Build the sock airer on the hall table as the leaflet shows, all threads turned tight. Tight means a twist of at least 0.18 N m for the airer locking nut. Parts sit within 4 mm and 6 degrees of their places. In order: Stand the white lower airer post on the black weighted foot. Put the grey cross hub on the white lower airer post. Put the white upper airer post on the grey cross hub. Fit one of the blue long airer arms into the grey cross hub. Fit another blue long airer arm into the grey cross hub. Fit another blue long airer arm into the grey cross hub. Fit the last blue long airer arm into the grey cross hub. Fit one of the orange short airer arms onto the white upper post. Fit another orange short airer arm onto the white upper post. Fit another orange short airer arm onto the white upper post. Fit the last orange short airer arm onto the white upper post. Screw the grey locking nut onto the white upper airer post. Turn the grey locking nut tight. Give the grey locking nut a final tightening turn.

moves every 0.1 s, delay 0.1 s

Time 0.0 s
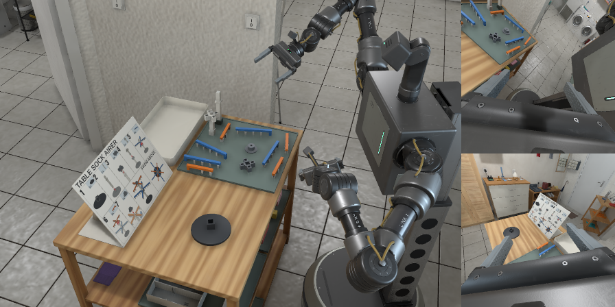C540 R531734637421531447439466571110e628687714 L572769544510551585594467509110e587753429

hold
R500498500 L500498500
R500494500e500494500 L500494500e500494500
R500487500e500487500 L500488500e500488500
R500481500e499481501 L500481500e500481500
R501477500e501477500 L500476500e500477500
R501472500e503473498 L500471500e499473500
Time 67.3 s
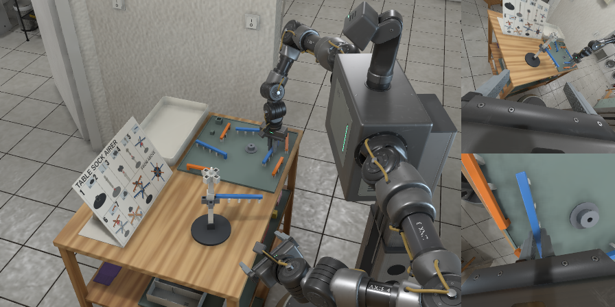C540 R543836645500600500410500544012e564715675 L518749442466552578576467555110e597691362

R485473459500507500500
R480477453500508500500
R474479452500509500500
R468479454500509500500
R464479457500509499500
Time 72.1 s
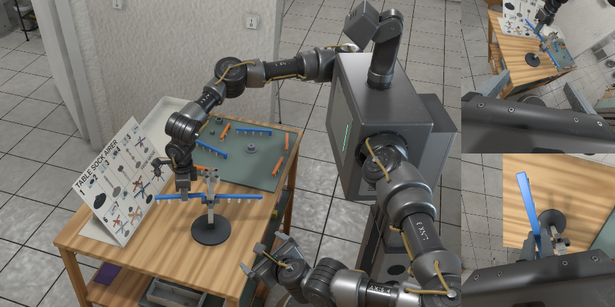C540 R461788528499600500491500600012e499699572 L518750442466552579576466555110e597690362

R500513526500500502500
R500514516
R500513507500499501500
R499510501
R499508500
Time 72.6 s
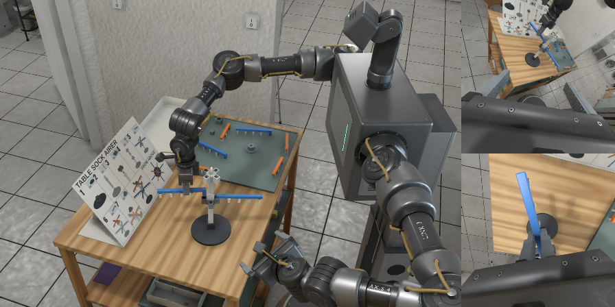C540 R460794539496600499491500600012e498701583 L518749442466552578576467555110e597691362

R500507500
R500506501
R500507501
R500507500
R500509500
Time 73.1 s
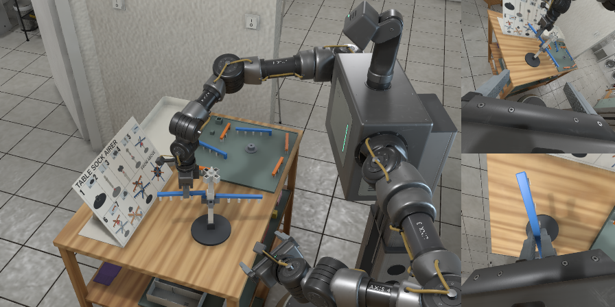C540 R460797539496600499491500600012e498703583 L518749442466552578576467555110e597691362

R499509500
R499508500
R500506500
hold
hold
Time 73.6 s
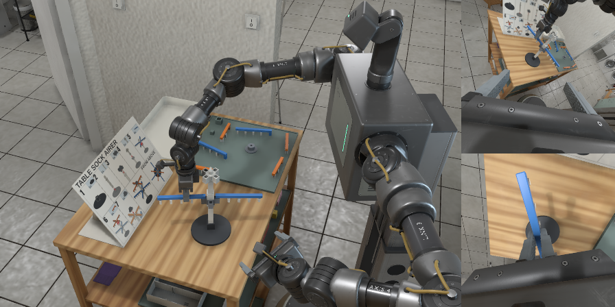C540 R460801538496600499491500600012e498706581 L518749442466552578576467555110e597691362

hold
R500501500500500501526
hold
hold
hold
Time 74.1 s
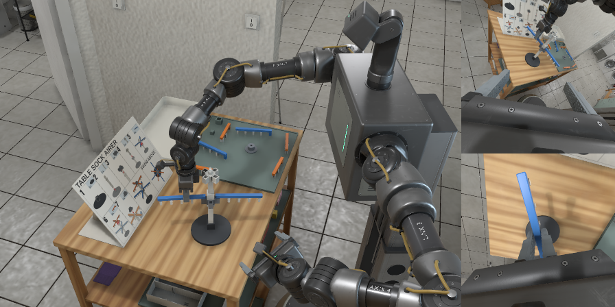C540 R460802538496600499491500600029e498706581 L518749442466552578576467555110e597691362

hold
hold
hold
hold
R500493500
R500485502500501500500
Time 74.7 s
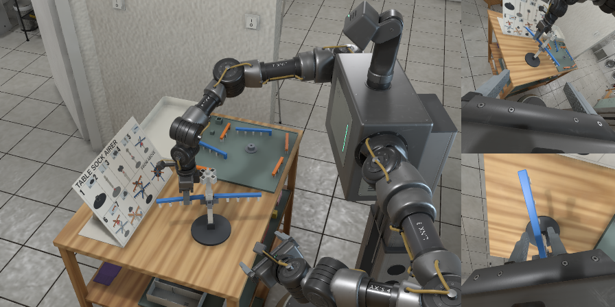C540 R460802538495600499491500600038e498706582 L518749442466552578576467555110e597691362

R501473508500502500500
R502467517500504499500
R503468532500507499500
R504476545500509499500
R507492554500511499500
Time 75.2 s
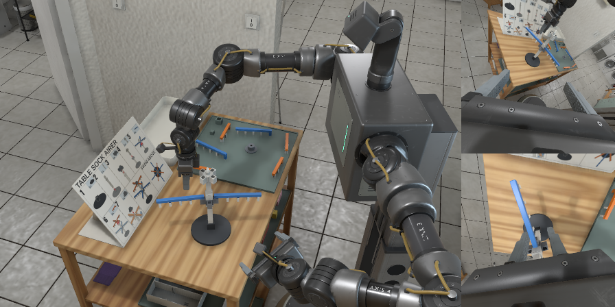C540 R461788547496600500498500600038e498698590 L518750442466551579576466555110e597691362

R508506555500511499500
R510516556500511498500
R509519555500511499500e511509544
R510521554500510499500e514508542
R510523553500510499500
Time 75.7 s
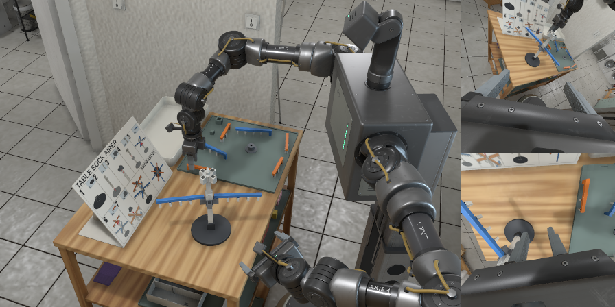C540 R465794577497600500518500598038e503700619 L518750442466552578576466555110e597691362

R510524553500510499500
R510524552500510500500
R510524552500510500500
R510524552500509500500
R510524552500509499500
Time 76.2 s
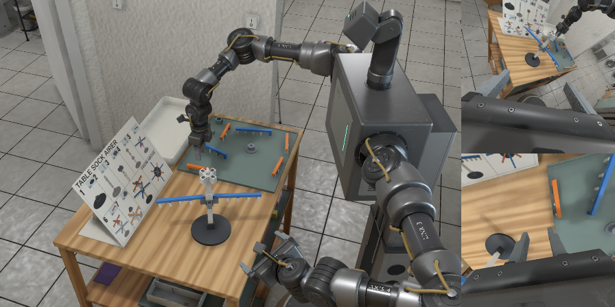C540 R470805601498600500534500594038e510705633 L518749442466552578576467555110e597691362

R510523551500509499500
R510521550500509500500
R512522551500509500500
R511521550500509500500
R512521550500508499500e515508515
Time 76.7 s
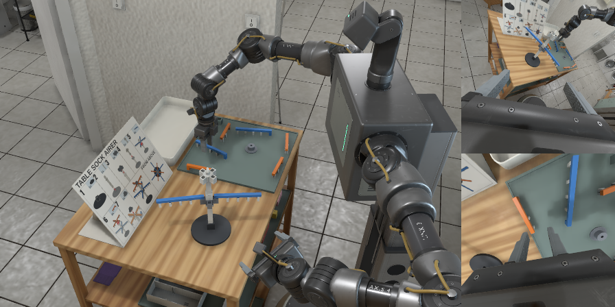C540 R475816626499600500548500588038e520711646 L518749442466552578576467555110e597691362

R511518547500507500500
R510515542500507500500
R508511532500505500500
R506508521500503500500
R502503510
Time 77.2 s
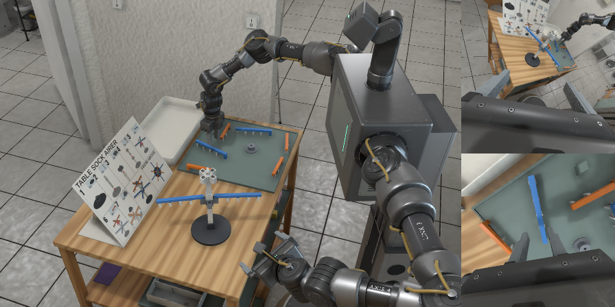C540 R480824647500600500557500582038e527716652 L518749442466552578576467555110e597691362

hold
hold
hold
hold
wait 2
R501500499
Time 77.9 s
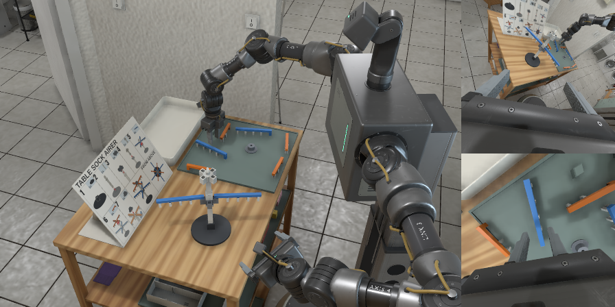C540 R480824648500600500558500582038e528716653 L518749442466552578576467555110e597691362

hold
hold
hold
R500504500
R500510500
R500518500500501500500
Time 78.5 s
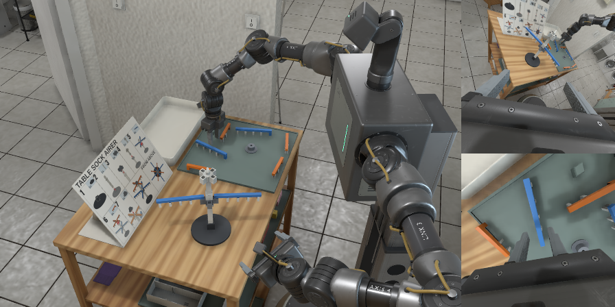C540 R480825648500600500558500582038e528716653 L518749442466552578576467555110e597691362

R499523500
R499525499
R499523500
R500518500
R500512500
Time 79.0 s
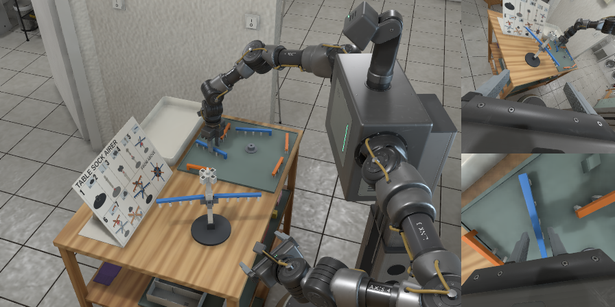C540 R480837648500600500559500581038e526724648 L518749442466552578576467555110e597691362

R500506500
hold
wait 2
R500500500500500500462
hold
R500500500
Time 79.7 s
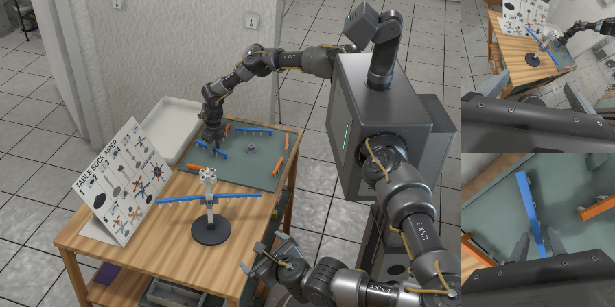C540 R480839648500600500559500581038e525727646 L518749442466552578576467555110e597691362

hold
hold
hold
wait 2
R500493500
R499484498
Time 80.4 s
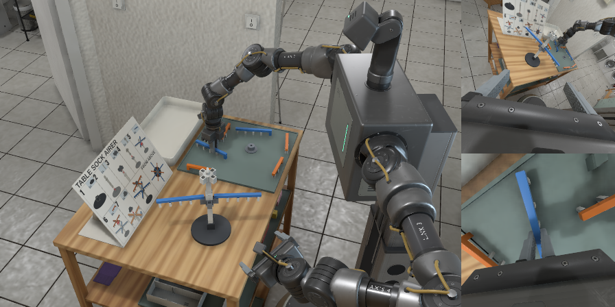C540 R480839648500600500559500581012e525727646 L518749442466552578576467555110e597691362

R496472490
R493465479
R490462467500504500500
R488464458500508500500e488478495
R488467452500511499500
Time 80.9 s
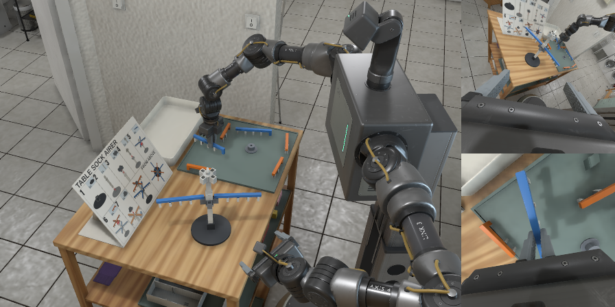C540 R477826641499600500560500580012e525718650 L518749442466552578576467555110e597691362

R488469449499513499500
R490470449500514499500
R491472450500514500500
R490471448500515500500
R490472448499516500500
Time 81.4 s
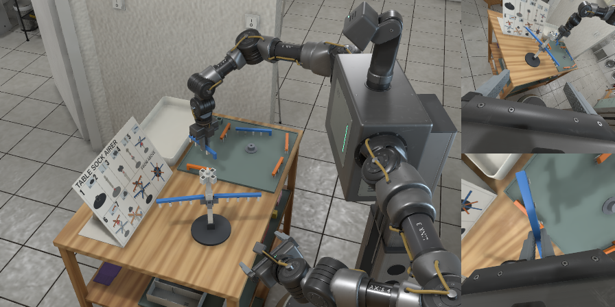C540 R472810616500600500576500565012e518711643 L518749442466552578576467555110e597691362

R489472447500516500500
R490472448500516500500e480484469
R491473448500516499500e478475463
R491474449500516499500e479468459
R491476449500516500500e481472458
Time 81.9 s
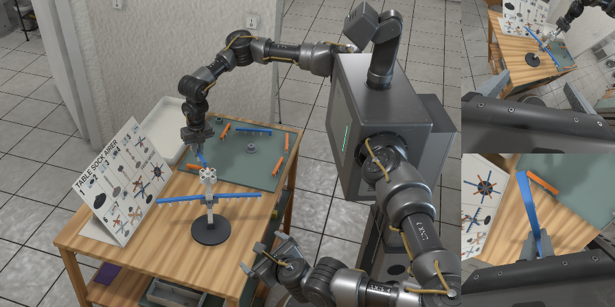C540 R467796590500600500591500541012e508704628 L518749442466552578576467555110e597691362

R491477449500516500500e484477457
R493482449500516500500e486483458
R495487454499515500500e490489462
R498497467499511500500e494499474
R500504481500506500500
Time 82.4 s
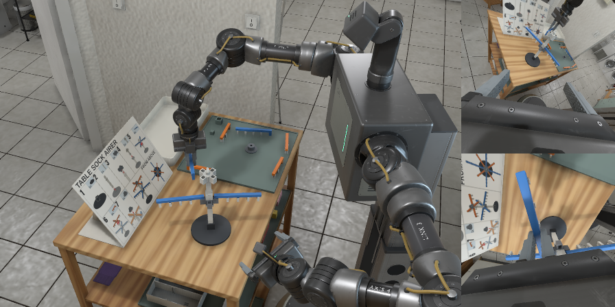C540 R463786565500600500599500515012e500693607 L518750442466552578576466555110e597690362

R502507493500502500500
R500501498
hold
hold
hold
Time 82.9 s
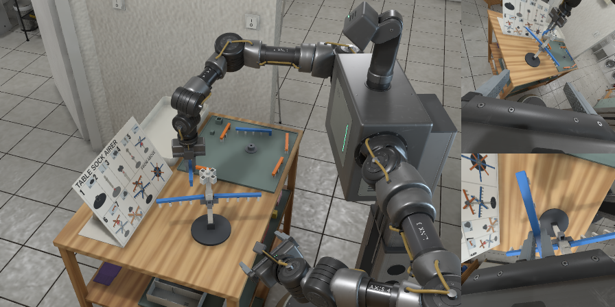C540 R463787560500600500600500509012e499695603 L518749442466552578576467555110e597691362

R505500500
R512501501
R523503503500501500500
R530506503
R531511503
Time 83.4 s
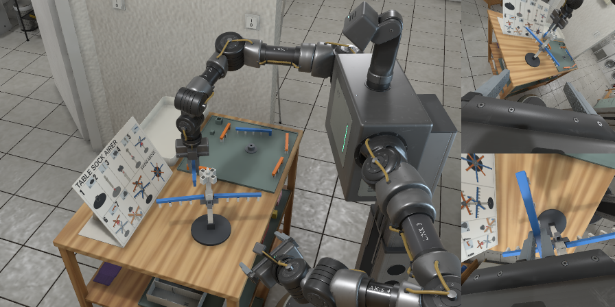C540 R468788560500600500600500509012e499695606 L518750442466552578576466555110e597691362

R525516502499500499500
R515517501
R506514500
R502511500
R500508500
